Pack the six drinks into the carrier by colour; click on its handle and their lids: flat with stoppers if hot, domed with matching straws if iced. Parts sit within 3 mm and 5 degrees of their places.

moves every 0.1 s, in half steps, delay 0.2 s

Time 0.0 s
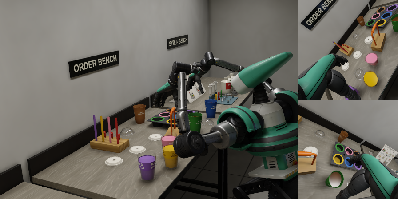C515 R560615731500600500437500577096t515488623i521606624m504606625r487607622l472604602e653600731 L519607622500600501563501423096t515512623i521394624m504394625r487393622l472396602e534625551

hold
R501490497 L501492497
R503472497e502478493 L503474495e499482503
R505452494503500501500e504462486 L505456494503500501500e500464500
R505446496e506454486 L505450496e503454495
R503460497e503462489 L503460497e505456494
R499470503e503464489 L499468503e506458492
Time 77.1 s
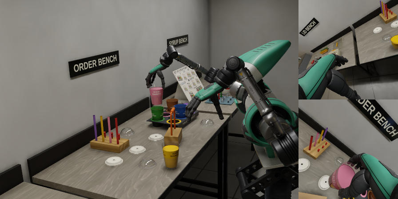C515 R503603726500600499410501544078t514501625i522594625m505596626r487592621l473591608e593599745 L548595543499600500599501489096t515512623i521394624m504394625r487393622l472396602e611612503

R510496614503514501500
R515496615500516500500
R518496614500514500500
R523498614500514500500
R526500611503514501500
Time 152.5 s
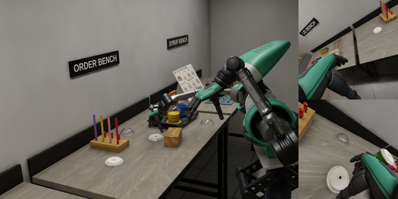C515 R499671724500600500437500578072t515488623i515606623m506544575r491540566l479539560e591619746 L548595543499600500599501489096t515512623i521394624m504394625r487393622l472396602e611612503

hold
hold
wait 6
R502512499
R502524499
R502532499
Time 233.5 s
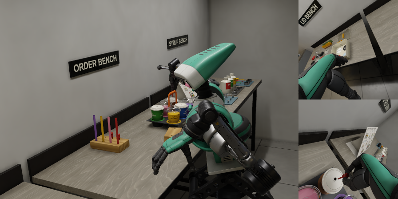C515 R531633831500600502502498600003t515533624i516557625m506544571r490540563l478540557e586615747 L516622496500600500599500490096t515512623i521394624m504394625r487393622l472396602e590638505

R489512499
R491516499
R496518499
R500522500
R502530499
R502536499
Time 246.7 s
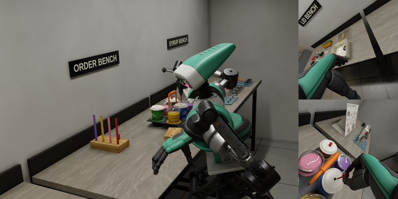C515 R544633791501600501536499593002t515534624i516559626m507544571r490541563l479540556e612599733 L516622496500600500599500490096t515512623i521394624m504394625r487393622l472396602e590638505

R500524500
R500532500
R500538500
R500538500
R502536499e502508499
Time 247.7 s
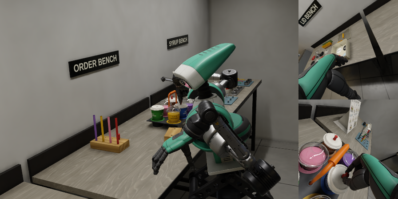C515 R543647791502600502536497593002t515534624i516559626m507544571r490541563l479540556e612600733 L516622496500600500599500490096t515512623i521394624m504394625r487393622l472396602e590638505

hold
hold
Rt500501500i500499500
Rt499500500i500501500
Rt500499500
Rt500498500i500502500
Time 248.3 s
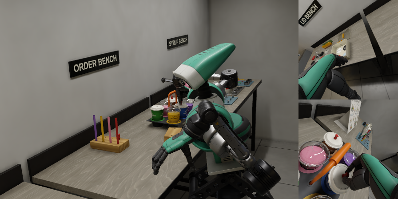C515 R543648791502600502536497593002t515534624i516559626m507544571r490541563l479540556e612600733 L516622496500600500599500490096t515512623i521394624m504394625r487393622l472396602e590638505

Rt500497500i499502500
Rt500497500i499503500
Rt500492500i499509500m500500501r500500501l500500501
Rm500500502r500500502l500500502
hold
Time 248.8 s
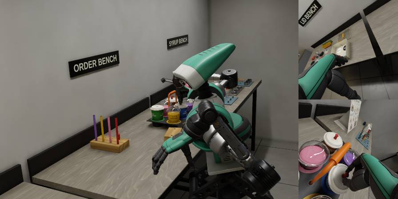C515 R543648791502600502536497593006t515531625i515561626m507544571r490541563l479540556e612600733 L516622496500600500599500490096t515512623i521394624m504394625r487393622l472396602e590638505

Rm500500502r500500502
Rl501500501
Rm500500501
R500488500r500499501
R500468500l500500501
R495450489500494500500
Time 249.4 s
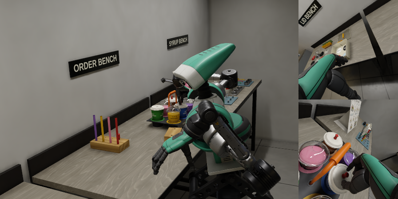C515 R543648791502600502536497593017t515524624i515569626m507544574r490541565l479539559e612600733 L516622496500600500599500490096t515512623i521394624m504394625r487393622l472396602e590638505

R483440472500484500500e504500499
R468448445500474500500e508506498
R453464422498466501500e508508498
R446484408498460501500e503506497
R443494403498460501500e500508500
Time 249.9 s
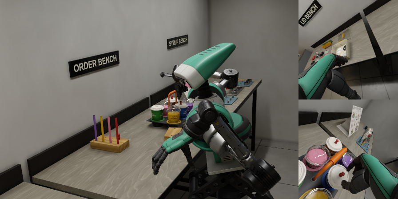C515 R540637786502600503527497596017t515524624i515569626m507544574r490540566l479539560e613600732 L516622496500600500599500490096t515512623i521394624m504394625r487393622l472396602e590638505

R442502401498460501500e495508506
R442508401498460501500e487510512
R441510403498460501500e481510519
R437512406498460501500e470510524
R432512408498460501500e458510532
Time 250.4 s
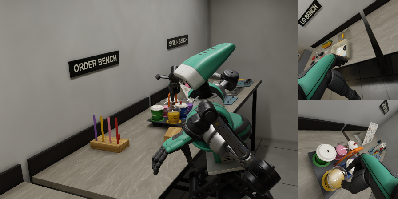C515 R525636760501600503490497599017t515524624i515569626m507544574r490540566l479539560e611602734 L516622496500600500599500490096t515512623i521394624m504394625r487393622l472396602e590638505

R429512411498460501500e446510536
R426510416498460501500e433512540
R423512419498460501500
R418510423498460501500
R414514426498460501500
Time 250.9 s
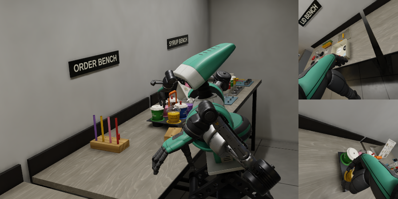C515 R510639739501600502460498592017t515524624i515569626m507544574r490540566l479539560e600604741 L516622496500600500599500490096t515512623i521394624m504394625r487393622l472396602e590638505

R410512432498460501500
R407512437498460501500
R404512440498460501500
R403512444498460501500
R400512447499460503500
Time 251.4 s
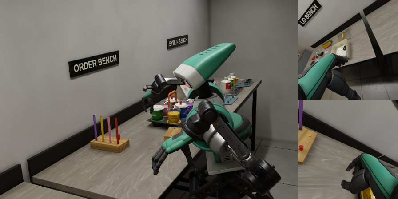C515 R488641721500600501431499572017t515524624i515569626m507544574r490540566l479539560e575610749 L516622496500600500599500490096t515512623i521394624m504394625r487393622l472396602e590638505

R401514449501460502500
R401520449500460500500
R401526451500460500500e420526479
R407534458499462503500
R422542464499464503500
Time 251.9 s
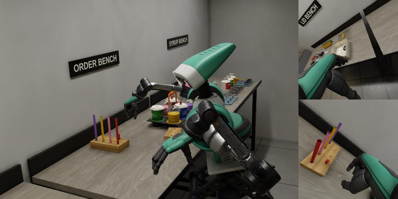C515 R463645707501600501410500544017t515524624i515569626m507544574r490540566l479539560e550620747 L516622496500600500599500490096t515512623i521394624m504394625r487393622l472396602e590638505

R444550473499474503500
R469554487501486502500
R489542497
R498522501
R501504502
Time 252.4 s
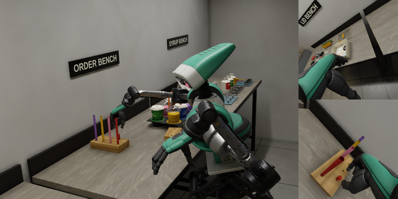C515 R446656698501600500402501520017t515524624i515569626m507544574r490540566l479539560e538626742 L516622496500600500599500490096t515512623i521394624m504394625r487393622l472396602e590638505

hold
hold
hold
R503512501
R505522503
R505532503
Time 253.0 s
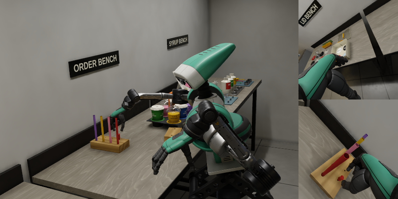C515 R445659698500600500402500520017t515524624i515569626m507544574r490540566l479539560e539626742 L516622496500600500599500490096t515512623i521394624m504394625r487393622l472396602e590638505

R503530501
R502530499
R500524500
R500514500
hold
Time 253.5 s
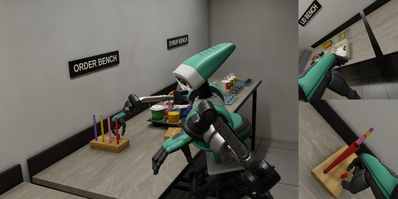C515 R446666698500600500402500520017t515524624i515569626m507544574r490540566l479539560e540628743 L516622496500600500599500490096t515512623i521394624m504394625r487393622l472396602e590638505

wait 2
Rt500506500i500493500
hold
Ri501493500
Rt500505500i501493500
Rt500504500i501493500
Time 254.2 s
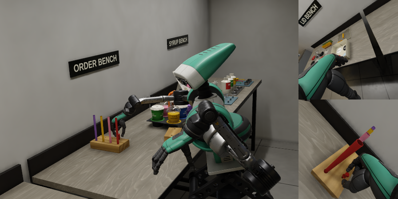C515 R446668698500600500402500520011t515528625i515565626m507544574r490540566l479539560e540628743 L516622496500600500599500490096t515512623i521394624m504394625r487393622l472396602e590638505

Rt500505500i501493500
Rt500505500i501493500
Rt500503499i500495498l500500499
Rm500500499r500501498l500500498
Rm500500498
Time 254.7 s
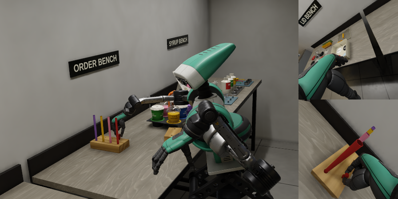C515 R446667698500600500402500520003t515533625i516557627m507544574r490540566l479539560e540628743 L516622496500600500599500490096t515512623i521394624m504394625r487393622l472396602e590638505

Ri500497499m500500497r500500498l500500498
Rr500500498
hold
R500496500
R500480500
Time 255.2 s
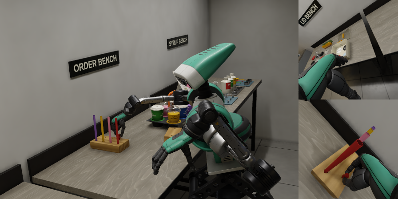C515 R446668698500600500402500520003t515532624i516557626m507544571r490540563l478539557e540628743 L516622496500600500599500490096t515512623i521394624m504394625r487393622l472396602e590638505

R500458500
R503434501
R507420510500502500500
R524418537500510500500
R543426564500518500500
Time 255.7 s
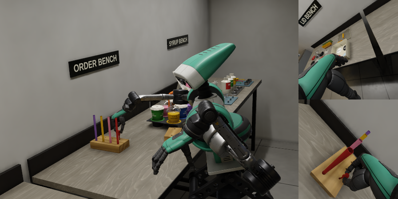C515 R446658699500600500402500520003t515532624i516557626m507544571r490540563l478539557e540625743 L516622496500600500599500490096t515512623i521394624m504394625r487393622l472396602e590638505

R556438585500522500500
R562448592500522500500
R563456596500522500500
R564462598499522498500
R564466598499522498500
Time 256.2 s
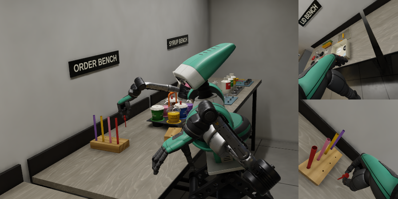C515 R456643714499600500406499533003t515532624i516556626m507544571r490540563l478539557e551619747 L516622496500600500599500490096t515512623i521394624m504394625r487393622l472396602e590638505

R566468597500524500500
R566468599500524500500
R566470599500522500500
R566472599500522500500
R566474599502522499500e563484487
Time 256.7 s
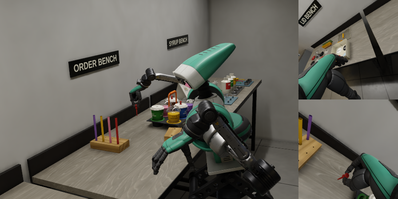C515 R474634741499600500415499553003t515532624i516556626m507544571r490540563l478539557e577609749 L516622496500600500599500490096t515512623i521394624m504394625r487393622l472396602e590638505

R566476599502522499500
R564478599500522500500
R567484601500524500500
R566488597500522500500
R559500589502520499500
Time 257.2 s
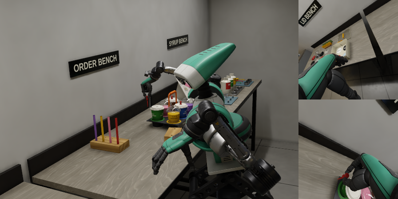C515 R489628764499600500425499567003t515532624i516556626m507544571r490540563l478539557e590606746 L516622496500600500599500490096t515512623i521394624m504394625r487393622l472396602e590638505

R550512574502518499500e526500490
R532528551e520502492
R517536528
R507528508
R503510501500502500500
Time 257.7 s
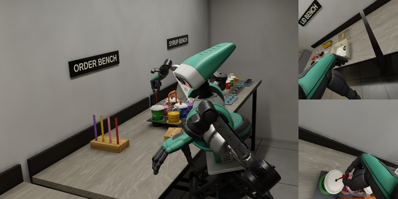C515 R503630785499600501437499577003t515532624i516557626m507544571r490540563l478539557e598604742 L516622496500600500599500490096t515512623i521394624m504394625r487393622l472396602e590638505

hold
hold
hold
R495506497
R491512497
